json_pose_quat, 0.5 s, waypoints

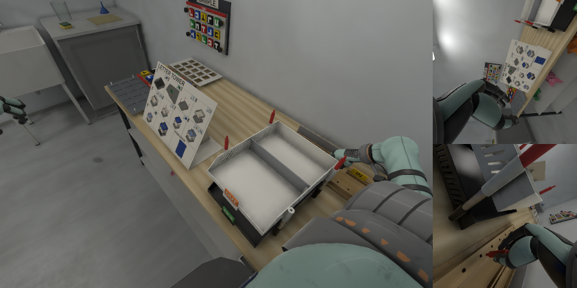R 176 -661 87, 7 -22 -97, 94 35 -1, 5, tips 14 29 105, 17 49 104, 3 45 106. L 550 129 397, 55 5 -84, -27 95 -12, 28, tips 12 -19 105, 18 -60 106, 3 -60 105. Base. Head -34 46. Camera 73 -47 667, 55 -39 -74, -56 -83 2
{"right": {"position": [0.176, -0.661, 0.087], "rotation": [0.093, 0.566, 0.816, -0.070], "gripper": 0.005, "thumb": [0.014, 0.029, 0.105], "index": [0.017, 0.049, 0.104], "middle": [0.003, 0.045, 0.106]}, "left": {"position": [0.550, 0.129, 0.397], "rotation": [0.285, -0.151, 0.946, -0.020], "gripper": 0.028, "thumb": [0.012, -0.019, 0.105], "index": [0.018, -0.060, 0.106], "middle": [0.003, -0.060, 0.105]}, "base": [0.000, 0.000, 0.000], "head": [-0.600, 0.800]}

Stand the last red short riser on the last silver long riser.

{"right": {"position": [0.233, -0.661, 0.194], "rotation": [0.093, 0.556, 0.823, -0.069], "gripper": 0.000, "thumb": [0.013, 0.037, 0.103], "index": [0.017, 0.046, 0.103], "middle": [0.004, 0.041, 0.104]}, "left": {"thumb": [0.013, -0.020, 0.105], "index": [0.017, -0.060, 0.105]}, "head": [-0.599, 0.799]}
